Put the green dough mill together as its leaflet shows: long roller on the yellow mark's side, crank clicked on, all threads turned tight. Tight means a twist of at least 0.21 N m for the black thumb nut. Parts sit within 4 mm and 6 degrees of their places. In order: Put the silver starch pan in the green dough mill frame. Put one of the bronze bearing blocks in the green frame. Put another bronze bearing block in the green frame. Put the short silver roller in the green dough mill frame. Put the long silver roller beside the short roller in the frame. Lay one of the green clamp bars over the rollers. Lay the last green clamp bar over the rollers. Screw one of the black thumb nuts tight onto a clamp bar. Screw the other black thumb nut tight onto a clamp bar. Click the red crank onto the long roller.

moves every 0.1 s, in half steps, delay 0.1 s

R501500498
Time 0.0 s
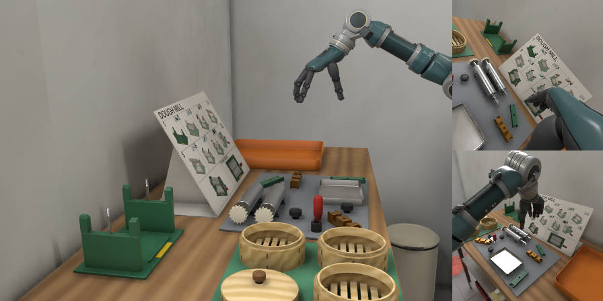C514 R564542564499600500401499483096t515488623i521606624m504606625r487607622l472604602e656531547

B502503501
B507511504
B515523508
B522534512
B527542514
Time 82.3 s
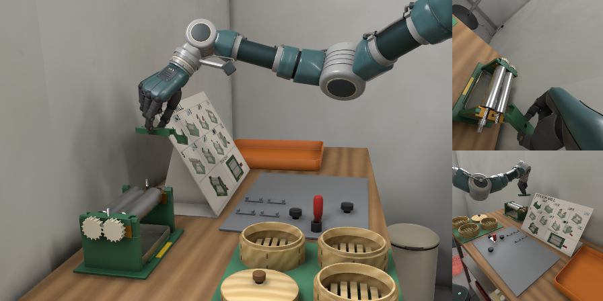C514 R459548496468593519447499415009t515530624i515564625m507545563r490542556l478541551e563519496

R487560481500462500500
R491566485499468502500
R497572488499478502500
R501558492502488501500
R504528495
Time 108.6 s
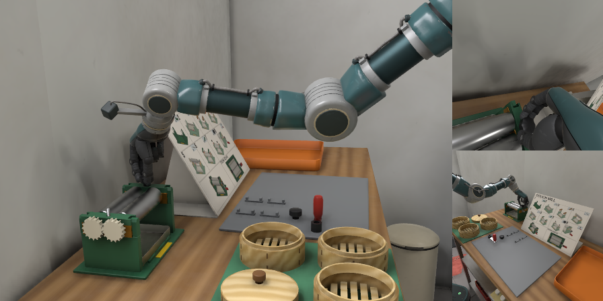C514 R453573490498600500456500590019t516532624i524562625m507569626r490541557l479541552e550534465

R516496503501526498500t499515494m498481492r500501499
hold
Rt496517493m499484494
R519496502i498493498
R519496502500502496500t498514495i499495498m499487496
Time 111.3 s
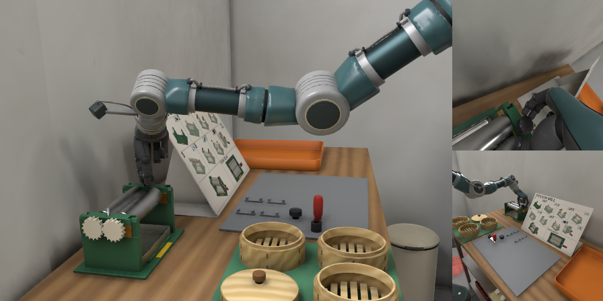C514 R453573491499600500475500597037t515521625i524572625m506573625r490540566l478539559e545531461

R504498500500462500500t500503499m500499499
R504498500500426500500t501508499i499498500m500496499r500500499l501500499
R507498503499410502500t500502500i499500500m500499500r500501500l501500500e561522569
R506496501499408502500t500507499i500497500m500497500r500500499l500500499e554506570
R504496500499408502500t500497500i501500500m500500501r500500501l500500501
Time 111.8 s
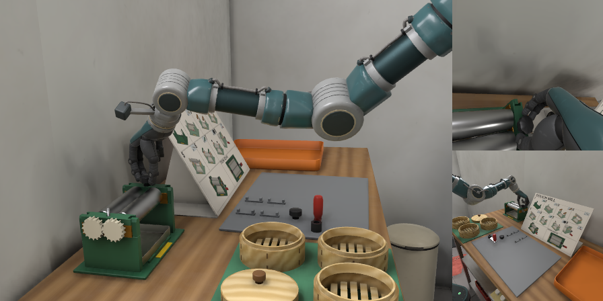C514 R454573491500600500430500571030t515526624i523571625m506571625r490540566l479539559e554536470

R503498499499408502500
R502496501499408502500m500501500
R502496501499408502500
R502496501499410502500
R502496501499414502500t500502500i500498500m500497500
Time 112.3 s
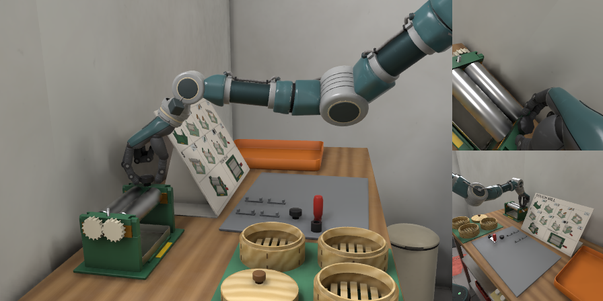C514 R454574491499600500400499494033t515523624i524571625m506571625r490540566l479539560e561531484

R502494501499428502500t500504500i500493500m500495500
R503494497497448501500
Rt500503500m500495500
R505496498500502500500t499500500i499500500m500499500
R507496499500524500500t501518495i498493498m500492497r500500498l500500498
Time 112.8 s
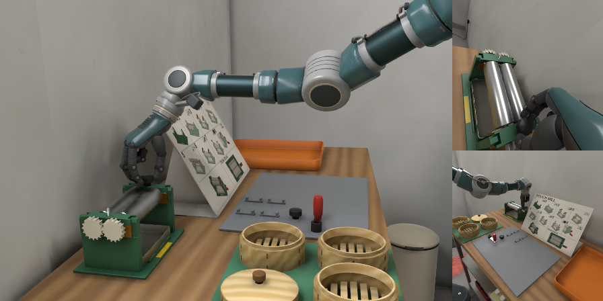C514 R454573491499600499413498450025t515525624i524565625m506566626r490540566l479539560e553523484

R505498498500540500500t503532488i498486495m499486493r500500497
R505498498502556501500t504532487i498484494m499484492r500500497l501500497
R503496497502570501500t505532487i498483494m499483492r500500497
R503496499500578500500t508535485i497482494m500481492r500500497l501500497e516528489
R503496499500580500500t512538482i496481493m500478490r500500497
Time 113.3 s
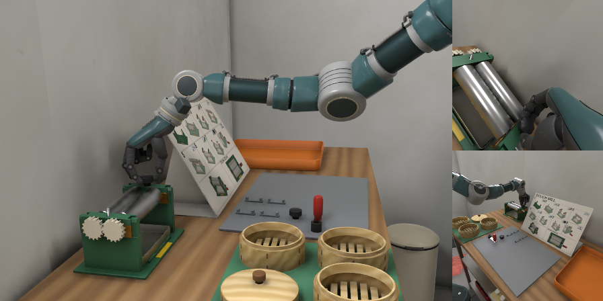C514 R454573491499600500400499495019t508530623i525562624m506566625r490540562l479539557e561529486

R503496499500576500500t516539481i496482493m499477489r500500497l500500498
R504496502502570501500t520535484i496486494m497479490r500500497l500500498
R505496502502566501500t521531487i497490496m497481492l500500498
R505494502501560498500t523527490i498493497m498483493r500501498l500501498
R505494502501552498500t523524492i498494498m498484494
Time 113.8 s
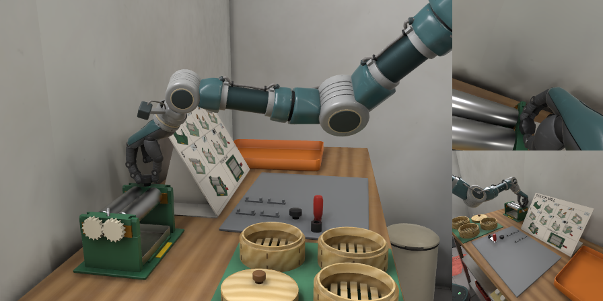C514 R453574490498600499417499556018t507531623i524559624m508568626r491540558l479540553e560535478

R507494505501542498500t516521493i498496499m498484494l500501499
R512496508501526498500t495511496i499496499m499485495r499501499l500501499
Rt491504499i499494498m499484494
Rt492502500i499494498m498485495r500501499l500501499
Rt492501500i499495499m498486495r500502499
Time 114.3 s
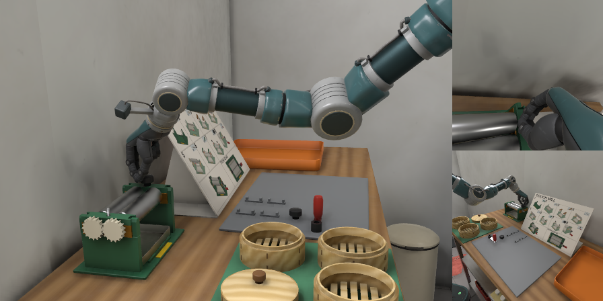C514 R452573490497600499433499574000t525546619i523557624m507566626r490541557l478541551e555535473

Rt493500500i500496499m499487495r500501500
Rt492494502i500501500m499491496r500500502l500499501
Rt491484504i500509501m499499498r500499503l501499503
Rt490477505i501514501m499505499r500498507l501498507
Rt489477504i501513501m499505499r500499505l500499504
Rt489483501i500509500m499504499
Rt497494500i500504500r500500502l500500502
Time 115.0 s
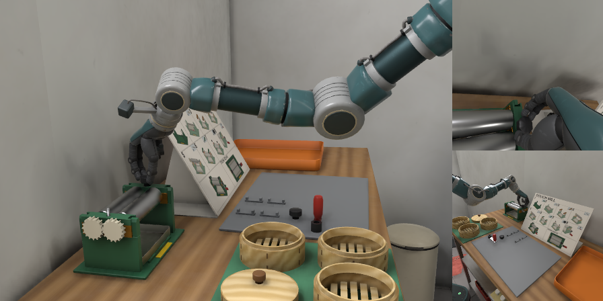C514 R455572491498600500434499575031t517525624i524570625m507571626r490540563l479540556e556535473

Rt501500500i500500501m500501500r500500502
Ri500499500m500499500r500500502
Ri500498500r500500502l500500501
Rt500501500
hold
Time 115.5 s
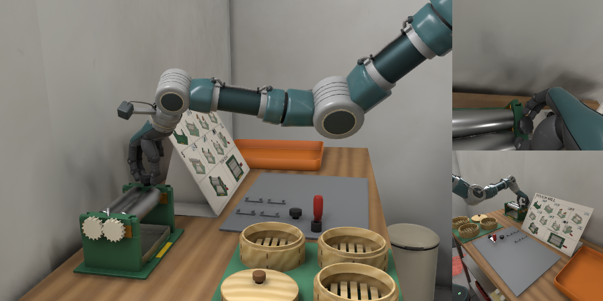C514 R454573491499600500434499575037t515521624i524573625m506572625r490541565l478540559e555535473

Rl501499501
R503494499500498500500t500497500i500504500m500504500
R503472499500488500500t500496500
R506448501500476500500
R523440503500470500500
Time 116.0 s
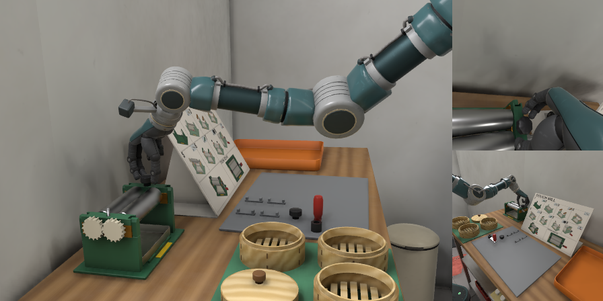C514 R454571491499600500431500572041t515519624i524575625m506575625r490540566l479539560e555535474

R543448506500468500500
R565470507498466499500
R581494510498464499500
R591506512500464500500
R593510513500464500500
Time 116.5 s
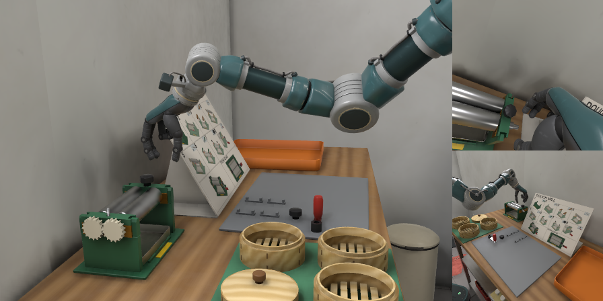C514 R467561493499600500412499548044t515517624i524576625m506576625r490540566l479539560e569535487

R594512511498464499500
R594512511498464499500
R595510512498464499500
R595510514501464498500
R595512514501464498500
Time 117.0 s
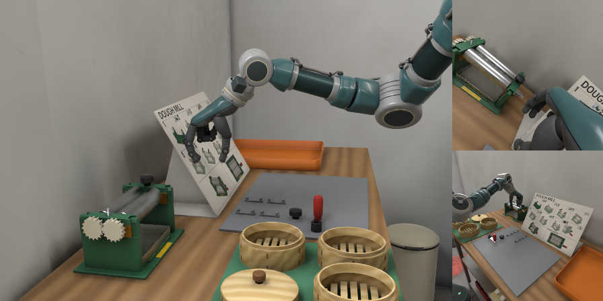C514 R491564497499600500401499516044t515517624i524576625m506576625r490540566l479539560e597536498

R593512513498466499500
R593512513498466499500
R593512513500464500500
R589514511500464500500
R583518510501464498500
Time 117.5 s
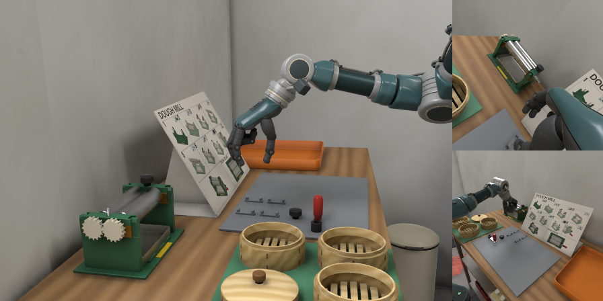C514 R516567501499600500402499483044t515517624i524576625m506576625r490540566l479539560e621534499

R573526508499464497500
R562538508498464499500
R550550507500464500500
R538558504501466498500
R526568501501472498500
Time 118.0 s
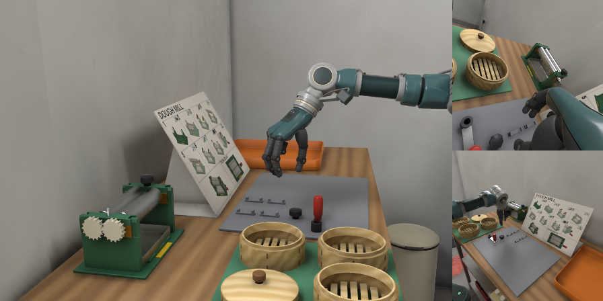C514 R535576503498600499413498451044t515517624i524576625m506576625r490540566l479539560e634532497

R515568500500478500500
R507544499500488500500
hold
hold
hold
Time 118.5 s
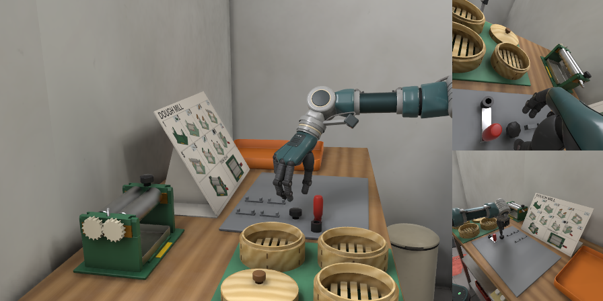C514 R539589504499600499422499437044t515517624i524576625m506576625r490540566l479539560e633534496

hold
hold
R497500497
hold
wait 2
R501526498500498500500
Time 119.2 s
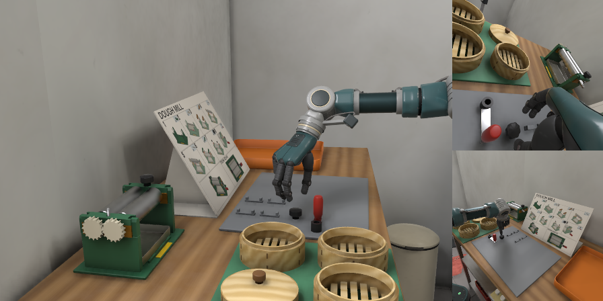C514 R538589504499600499422499438044t515517624i524576625m506576625r490540566l479539560e633534496

R501550498t500503500i500497500m500498500
R498552499t500505500i500495500m500495500
R498540499t500504500i500498500m500499500
R501524498t501512498i499495499m500495499r500500498l500501498
R502510496t500503500i500495500m500496500r499500500l500501500
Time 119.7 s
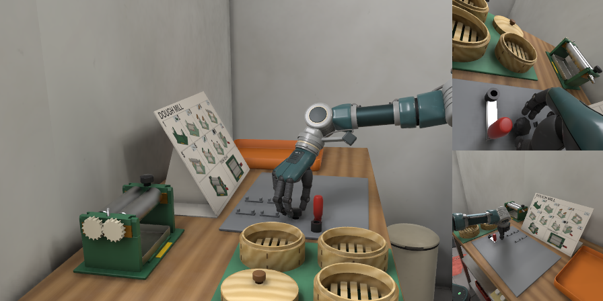C514 R538600504499600499422499437036t515522624i524572625m506573625r490540566l479539560e630537494

Rt500502500m500491500r500500501
Rt500500501i500496500m500496500r500500501l500500501
Rt500502501i500495500m500496500
Rt500503500m500501500
R501492498t500508498i499497499m500496499r500500499l500500499
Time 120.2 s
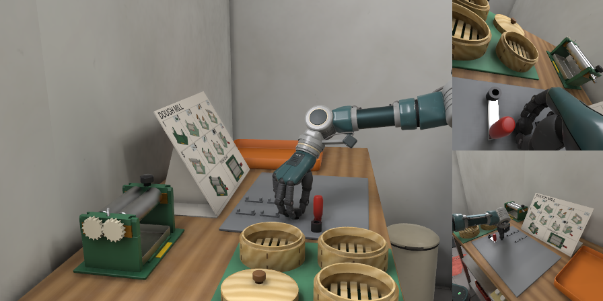C514 R538601504499600499422499437025t515526625i524565625m506566625r490540566l479539560e630538493

R498460499t502519494i499493497m500491496r500500497l500500497
R495424498t503526491i498488496m500487495l501500497
R485404489i498487496r500500497
R474402480501502498500t502525491i498486496m499486495r500500497l501501498
R454414471501504498500r500500497l500500498
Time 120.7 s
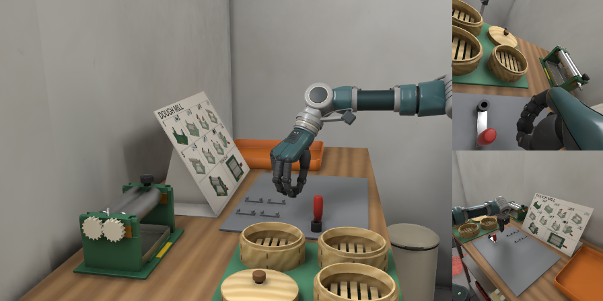C514 R536584503499600500422499437021t516529624i523564625m507565625r490540563l479540557e632534497

R435430460500504500500r500500497l500500498
R419450451500504500500t502525491i498488496m500487495r500500497l500500498
R412466446500504500500t501523492m500488495l500501498
R409478444t501521493i499489497m500489496r500501497l500501498
R409482444500502500500t501520493i499490497l500501498
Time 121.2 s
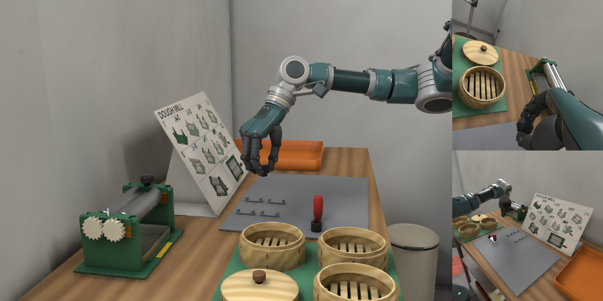C514 R517570491500600500420500440021t516529624i523564625m506565625r490540559l479541553e618530503

R409484444499504502500t501519494m500490496
R410484442499504502500t501518494i498491497r499501499l500501499
R410484442t500517495m500491496
R409482444499504502500i499492497r500502499
R411484445
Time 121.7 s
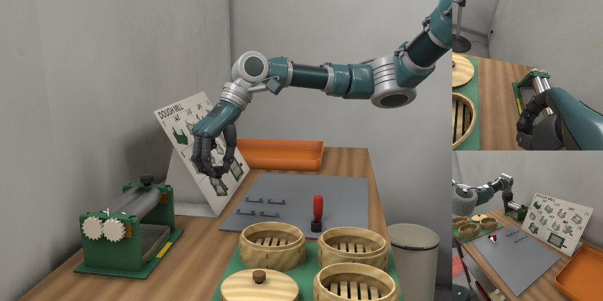C514 R492566476501600500419500442021t515528624i523564625m506565625r490542556l478542551e592527505

R411484443499504502500t501519494i499491498m499490497
R410484442t502522493i498490497m499489496
R410484441499502502500t502523492
R410484441501502503500t502522493
R410484441501502503500t502521493
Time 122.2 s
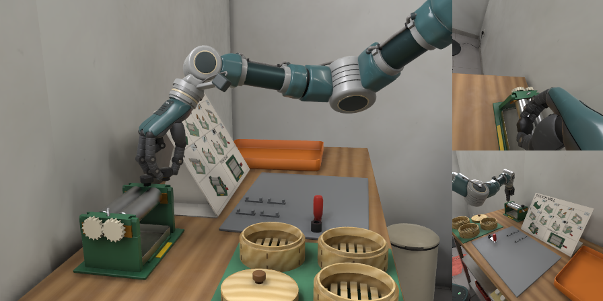C514 R466561462501600499417500444021t515529624i524564625m506565625r490543556l478542551e567526493

R410488441499504502500
R416500443
R437528455501502503500
R459552469501502503500t502520494i499491497
R483542484
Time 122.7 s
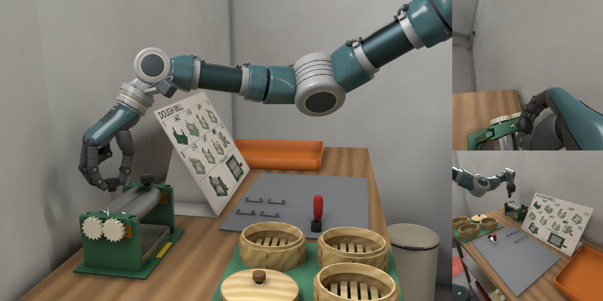C514 R445563449500600500415500447021t515528624i524564625m506565625r490543556l478542551e546524474

Rm500490496
Rt501519494
hold
hold
hold
hold
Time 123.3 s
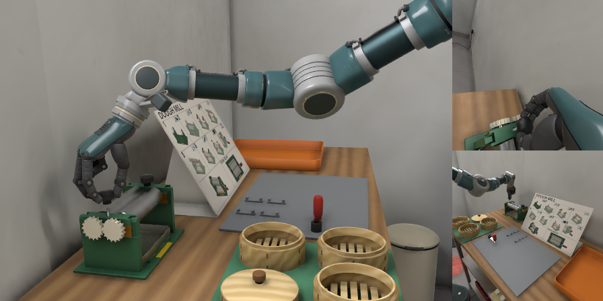C514 R443567448500600499415499447021t515528624i524564625m506565625r490543556l478542551e544524470

R506498496
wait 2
R503498499
hold
R503500499
R504506500
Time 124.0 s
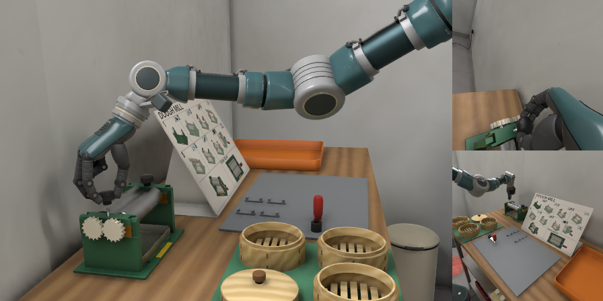C514 R443567447499600499415499447021t515528624i524564625m506565625r490543556l478542551e545525470

R504510500
R503512497
R503514497
R503516497
R505512498
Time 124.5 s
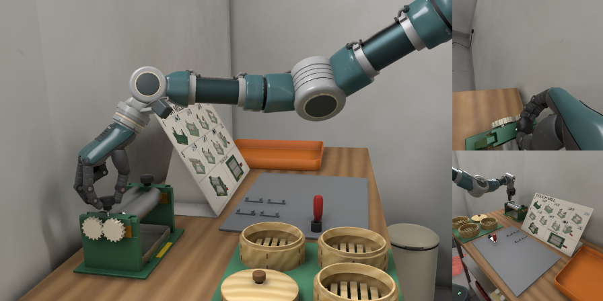C514 R443571447499600499415499447021t515528624i524564625m506565625r490543556l478542551e545525469

hold
R503500499
Rt502521493m500490496
hold
R503500499500506500500t501511497i499495499m500495498
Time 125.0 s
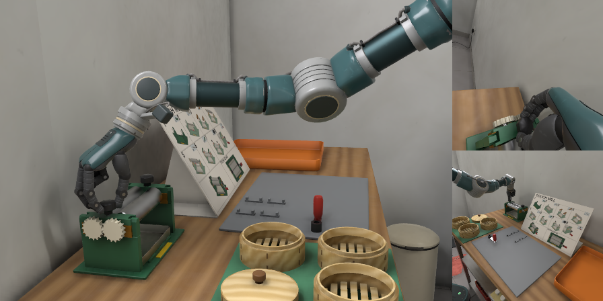C514 R443572447499600499415499447021t515528624i524563625m506564625r490543556l478542551e545526469

R503500499500518500500t499500500i500499500m499500500
R504498500500528500500t500501500
R504498500500534500500i500499500m500499500
R504498500501550498500
R505498498501570498500
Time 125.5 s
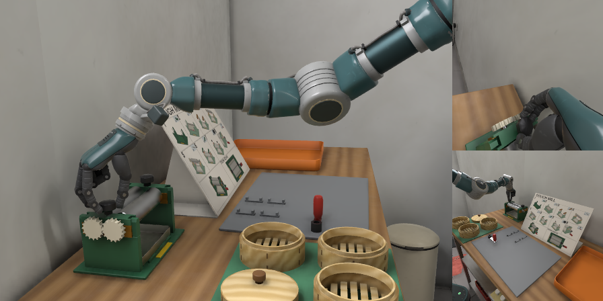C514 R443572447499600499407499463024t514526624i524564625m505565625r490543556l478542551e547528470

R503500497502586501500
R503500497502598501500i499498499m500497499
R503500497500604500500t501497499i499504499m500503499
R503498497501604498500t501496499i499505499m500504499
R495498498503586499500i499505499m500504499
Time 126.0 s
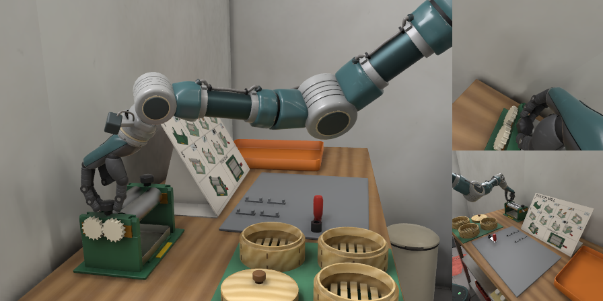C514 R443572447499600498409500542025t515526624i524565625m506566625r490543556l478542551e547533461

R472494499t500498500i500502500m500502500r500499501l500499501
R460494506503502499500t500500501i500501501m500501501r500499502l500500503
R462494516500486500500
R475496526500484500500r500499502l500500502
R492498534500484500500t499507499
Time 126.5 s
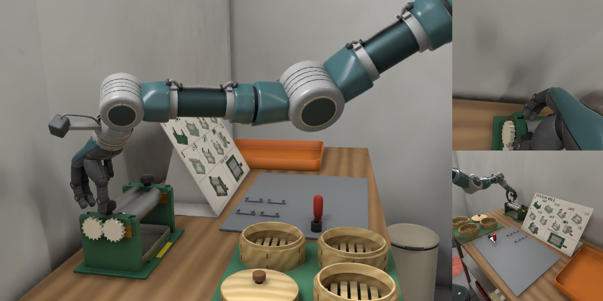C514 R436572448500600499427501569038t516518625i524570625m506570625r490542558l478542553e537525448

R509498535500484500500t497507499r500500502
R527500527502484501500t494505499l501499500
R540500513502482501500t492499500r500500501
R543502493500482500500t492495501l501499500
R534502473498484499500t495491501
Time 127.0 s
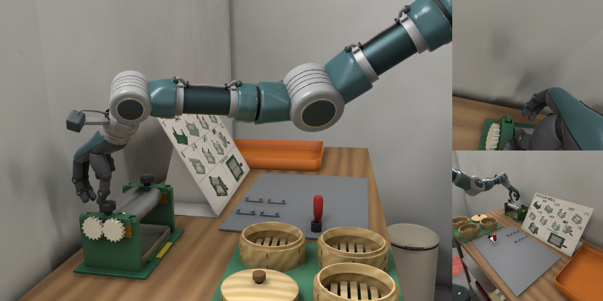C514 R437572456499600500419500558023t517532623i523570625m506570625r490542560l478541554e541528457

R516500459500484500500t498492501
R500500456500484500500t501493501
R483500460498482499500t505494501
R469498471498484499500t509499501
R463496490499484502500t510504501
